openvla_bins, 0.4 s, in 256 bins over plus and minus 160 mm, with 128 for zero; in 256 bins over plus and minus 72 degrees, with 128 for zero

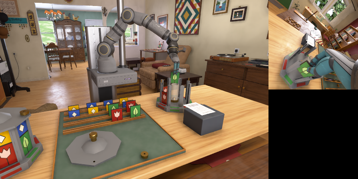R 244 -99 935, 2 95 30, -8 30 -95, 0, tips 13 31 104, 18 45 105, 4 43 105. Base. Camera 381, -2 -95 -32

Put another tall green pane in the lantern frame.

129 168 141 128 128 128 0 128 128 128 128 128 128 128 127 127 128 128 128
